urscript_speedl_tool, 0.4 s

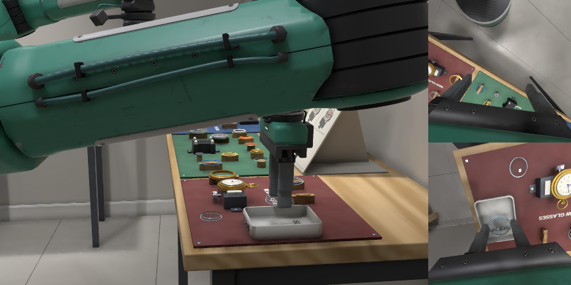R 104 272 798, 0 100 0, -13 0 99, 45. L -154 145 1118, 0 100 0, -49 0 87, 110. Camera 329, 0 23 97, 100 0 0

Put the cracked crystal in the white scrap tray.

speedl(in_tool([-0.005, -0.011, 0.012, -0.01, 0.00, 0.00]), a=5) # right
rq_move(156) # right
speedl(in_tool([0.000, -0.001, 0.000, 0.00, 0.00, 0.00]), a=5) # left
rq_move(0) # left
